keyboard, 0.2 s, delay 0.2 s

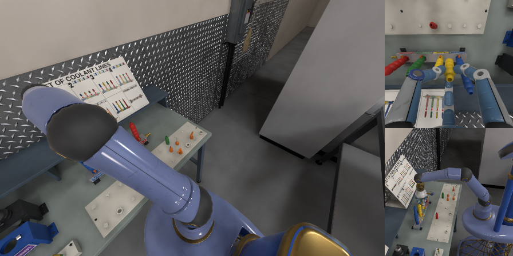R -439 492 340, 0 100 -1, -94 0 -35, 16, tips 0 -15 146, 15 9 146, -14 8 146. Base. Camera 730, 0 74 67, 100 0 0

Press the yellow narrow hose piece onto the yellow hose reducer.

> a3 r13 w17 x15
